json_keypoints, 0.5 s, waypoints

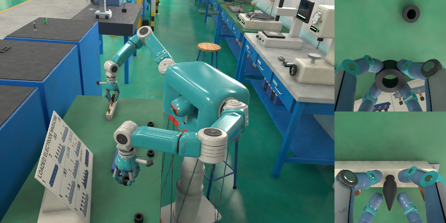R 277 -555 58, 0 1 -100, -97 -25 0, 31, tips 0 -22 123, 22 0 123, 0 22 123, -23 0 123. L 513 238 154, 0 -1 -100, 0 100 -1, 29, tips 0 21 123, 21 0 122, 0 -22 123, -21 0 123. Base. Camera 820 982 936, -46 -73 -51, -87 50 7
{"right": {"points": [277.0, -556.7, 177.7, 301.8, -548.8, 57.8, 252.2, -561.8, 57.6], "thumb": [0.0, -22.4, 122.7], "index": [22.3, 0.0, 123.1], "middle": [0.0, 22.3, 123.1], "ring": [-22.6, 0.0, 122.9]}, "left": {"points": [512.6, 239.5, 274.5, 512.5, 262.9, 154.3, 512.7, 213.9, 154.7], "thumb": [0.0, 20.7, 122.9], "index": [21.1, 0.0, 121.8], "middle": [0.0, -21.7, 122.6], "ring": [-21.4, 0.0, 123.0]}, "base": [0.0, 0.0, 0.000]}

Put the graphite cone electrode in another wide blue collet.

{"right": {"points": [277.3, -556.6, 176.3, 291.9, -551.4, 56.3, 262.8, -559.1, 56.2], "thumb": [0.0, -11.4, 122.7], "index": [10.2, 0.0, 123.1], "middle": [0.0, 10.1, 123.1], "ring": [-11.4, 0.0, 122.9]}, "left": {"points": [512.7, 239.5, 274.7, 512.7, 255.7, 154.5, 512.8, 221.3, 154.8], "thumb": [-1.0, 1.6, 112.9], "index": [-2.9, 0.0, 108.8], "middle": [-5.0, 5.2, 106.7], "ring": [7.6, -1.0, 106.0]}}
